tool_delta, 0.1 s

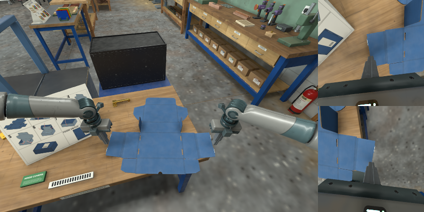R 301 702 406, -6 100 0, 100 6 -1, 0. L -284 701 410, 6 100 0, 100 -6 -1, 0. Base. Head 0 46. Camera 767, 0 72 69, 100 0 0

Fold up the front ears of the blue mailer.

R440473502497500500500 L440527503503501500500 B500500500
